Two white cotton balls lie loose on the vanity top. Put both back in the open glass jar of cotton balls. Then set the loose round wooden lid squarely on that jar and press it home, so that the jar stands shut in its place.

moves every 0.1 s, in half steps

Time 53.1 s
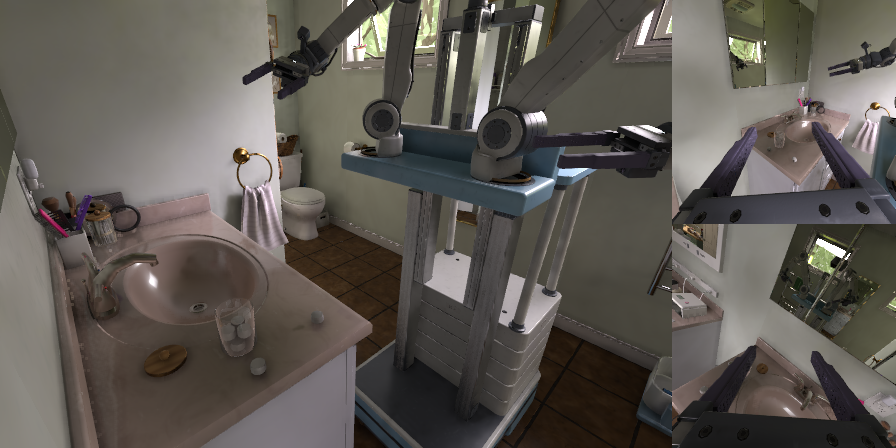C523 R458507451458530414411467532080e546447502 L576527373401507514513488598080e618459395

hold
L489510500499502497500
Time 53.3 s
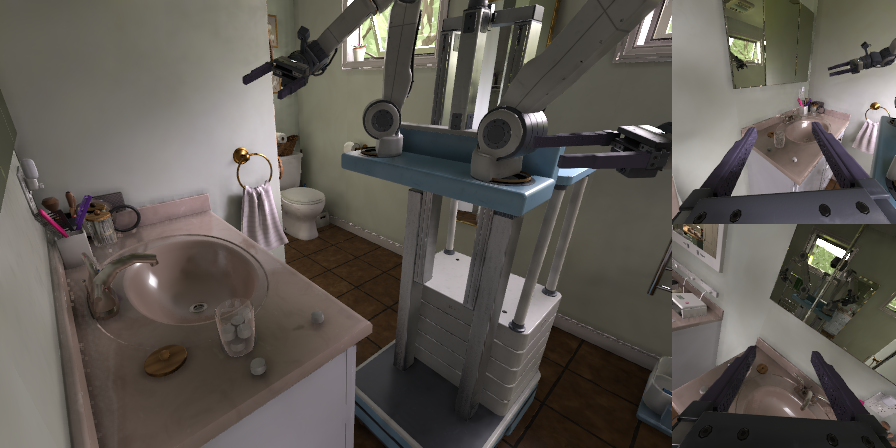C523 R458507450458530414411467531080e546447502 L576527373401507514513488598080e618459395

L471526502496502492496
L447548504495504485500
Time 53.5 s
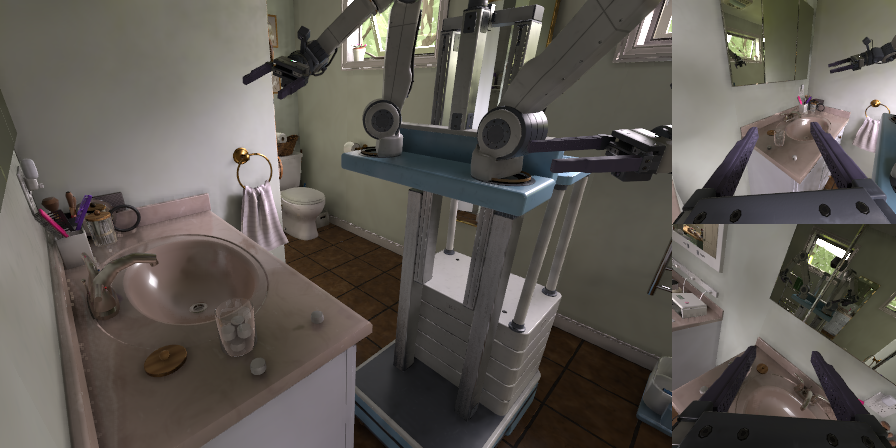C523 R458507450458530414411467531080e546447502 L573529373402510515514489598076e617459394

L425566507492506480497
L410580508490508475500
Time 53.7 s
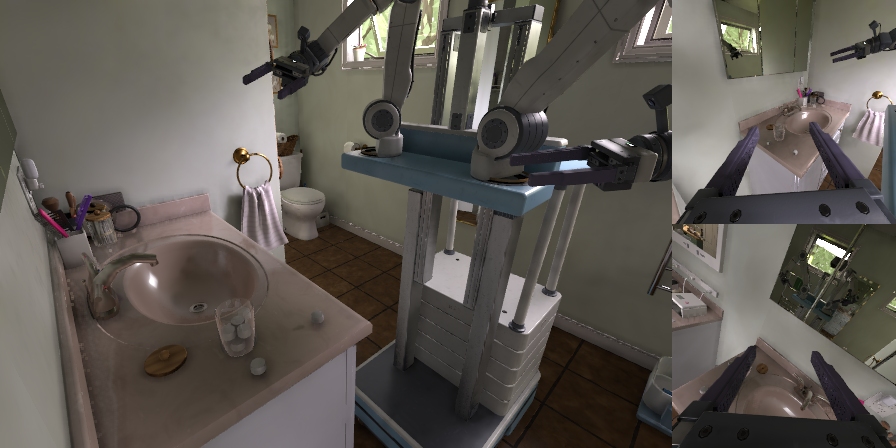C523 R458507451458530414411467532080e546447502 L566536373403516517515490598073e615459392

L402588511489508473500
L403590514489508473500
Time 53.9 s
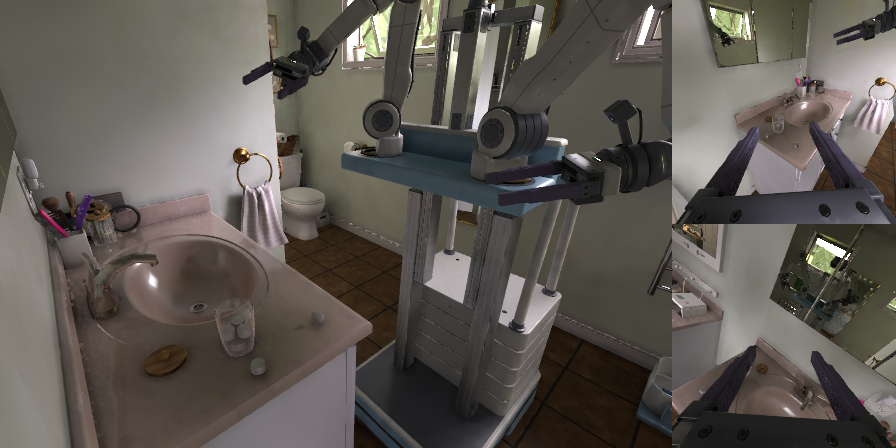C523 R458507451458530414411467532080e546447502 L557543374405524519517492598073e610460389

L403590514489508473495
L405590517489508471500
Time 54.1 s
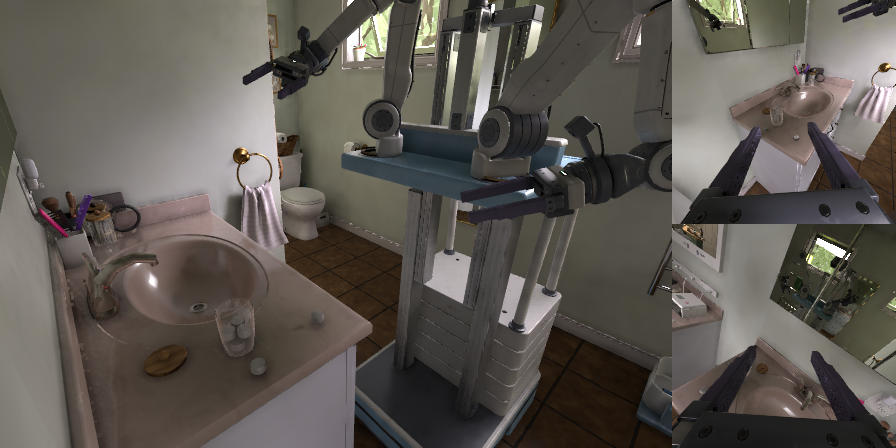C523 R458507450458530414411467532080e546447502 L549551375408533520519494598068e604461386

L404590518489508471497
L405590521487508470500
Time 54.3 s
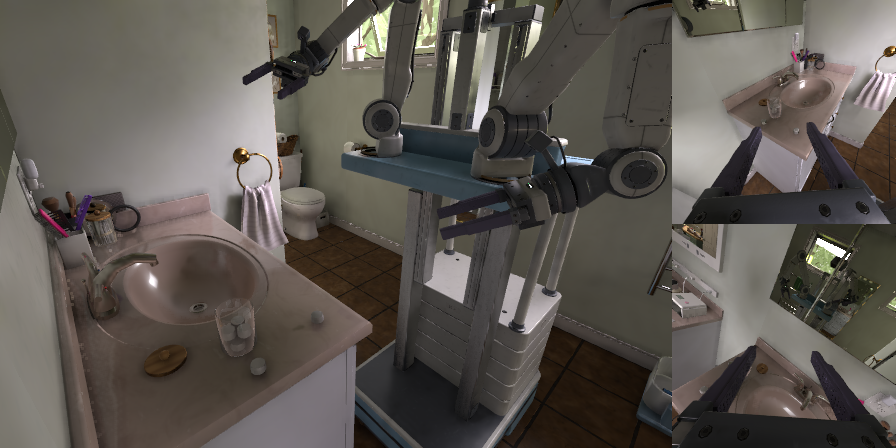C523 R458507451458530414411467532080e546447502 L542557377411539521521495598065e597462384

L407592522487508470497
L408592526487508470500
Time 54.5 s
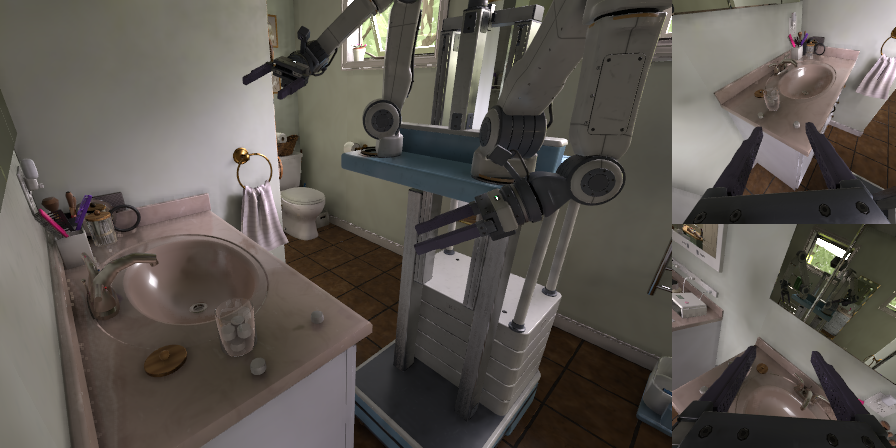C523 R458507451458530414411467532080e546447502 L532567379416550522524497597062e589463381

L409592529487508470497
L410590531487508470500
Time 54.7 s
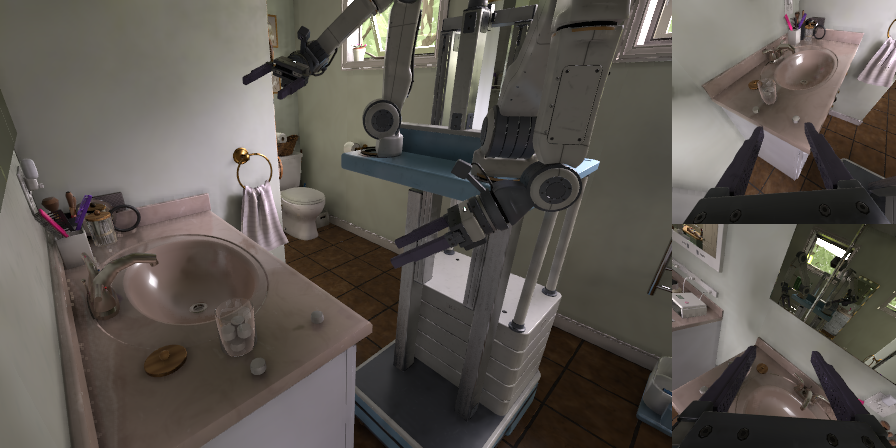C523 R458507451458530414411467532080e546447502 L526574381420556523526498597059e580466380

L412590532486510467497
L412590536486510467500
